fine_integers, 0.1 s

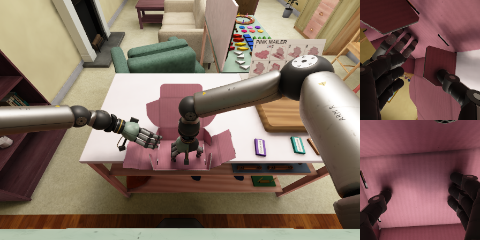R 446 -28 820, 0 1 -100, 0 100 1, 90, tips 0 -55 145, 23 54 147, 0 53 147, -23 53 147. L 495 114 884, 0 -82 -58, 77 37 -51, 51, tips 0 36 145, 23 -33 146, 0 -33 146, -23 -33 146. Base. Head 0 52. Camera 127 2 1484, 62 0 -78, 0 -100 0
44602,-2787,81972,47,-31397,-170,8992,0,-5507,14486,2303,5353,14653,0,5256,14678,-2303,5263,14669,49527,11358,88437,10628,22457,-11588,5102,0,3593,14474,2303,-3280,14623,0,-3279,14641,-2303,-3306,14631,0,0,0,-2,9015

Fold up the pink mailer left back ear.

44567,-2973,80906,28,-31308,57,9099,0,-5409,14552,2303,5347,14662,0,5488,14756,-2303,5016,14712,49927,8928,88155,11668,21615,-11178,4842,0,3371,14407,2303,-3313,14628,0,-3301,14684,-2303,-3271,14648,-9,3,-2,-19,9015
